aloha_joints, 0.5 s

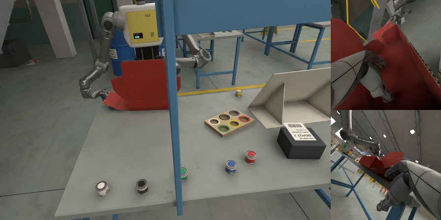R joints -16 23 11 104 117 -62 -88, 444 -270 776, 49 65 -58, 35 46 82, 87, tips 10 -1 134, 25 101 136, 7 104 135, -12 106 131. L joints 37 29 -42 102 64 -71 -28, 580 41 817, 1 -1 -100, -11 99 -1, 90, tips 10 3 134, 25 -103 136, 7 -103 134, -11 -105 131. Torso joints 741. Base. Camera 1621 50 1409, -84 3 -54, 8 99 -8
[0.637, 0.505, -0.740, 1.783, 1.125, -1.245, -0.494, 0.87, 0.010, 0.003, 0.134, 0.025, -0.103, 0.136, 0.007, -0.103, 0.134, -0.011, -0.105, 0.131, -0.271, 0.410, 0.199, 1.807, 2.036, -1.088, -1.542, 0.84, 0.010, -0.001, 0.134, 0.025, 0.101, 0.136, 0.007, 0.104, 0.135, -0.012, 0.106, 0.131, 0.741, 0.000, 0.000, 0.000]

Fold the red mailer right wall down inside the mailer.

[0.631, 0.501, -0.749, 1.764, 1.123, -1.241, -0.503, 0.86, 0.010, 0.001, 0.134, 0.025, -0.104, 0.135, 0.007, -0.104, 0.135, -0.011, -0.105, 0.131, -0.144, 0.509, 0.140, 1.905, 2.018, -1.076, -1.331, 0.53, 0.014, 0.017, 0.134, 0.025, 0.088, 0.136, 0.007, 0.089, 0.135, -0.012, 0.088, 0.131, 0.740, 0.000, 0.000, 0.000]
